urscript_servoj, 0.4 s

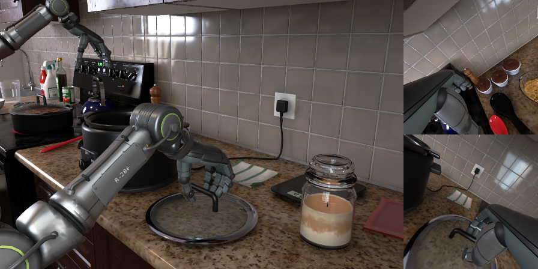R joints 0 13 121 14 -73 9, 550 -290 63, 17 10 -98, 99 0 17, 34, tips 18 27 148, 25 78 149, 5 79 149, -15 79 145, -33 84 130. L joints 34 52 98 48 -91 16, 688 496 307, 0 0 -100, -100 0 0, 114, tips 18 13 147, 25 -124 148, 5 -124 149, -15 -125 145, -33 -123 122. Torso joints 928. Camera 37 -846 403, 66 71 -26, 73 -68 0
servoj([-0.0012, 0.2275, 2.1182, 0.2476, -1.2745, 0.1591]) # right
rq_move(179) # right
set_thumb([0.018, 0.027, 0.148]) # right
set_index([0.025, 0.078, 0.149]) # right
set_middle([0.005, 0.079, 0.149]) # right
set_ring([-0.015, 0.079, 0.145]) # right
set_little([-0.033, 0.084, 0.130]) # right
servoj([0.5889, 0.9001, 1.7134, 0.8360, -1.5885, 0.2711]) # left
rq_move(0) # left
set_thumb([0.018, 0.013, 0.147]) # left
set_index([0.025, -0.124, 0.148]) # left
set_middle([0.005, -0.124, 0.149]) # left
set_ring([-0.015, -0.125, 0.145]) # left
set_little([-0.033, -0.123, 0.122]) # left
set_torso([0.928])

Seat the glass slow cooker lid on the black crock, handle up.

rq_move(215) # right
set_thumb([0.018, 0.035, 0.148]) # right
set_index([0.025, 0.068, 0.149]) # right
set_middle([0.005, 0.071, 0.149]) # right
set_ring([-0.015, 0.071, 0.145]) # right
set_little([-0.033, 0.076, 0.130]) # right
